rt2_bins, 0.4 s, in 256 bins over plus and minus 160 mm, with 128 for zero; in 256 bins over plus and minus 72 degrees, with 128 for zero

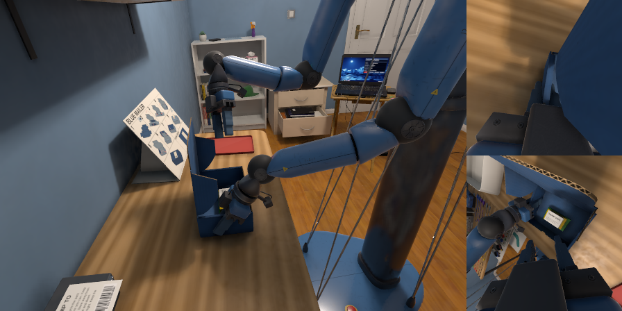R 502 -83 233, 0 53 -85, 56 -70 -44, 41. L 555 109 29, 57 -2 -82, -5 -100 0, 13. Base. Camera 549 636 565, -9 -86 -50, -99 14 -7

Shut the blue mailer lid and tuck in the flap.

0 141 103 142 146 175 96 153 128 128 128 128 128 128 255 128 128 128
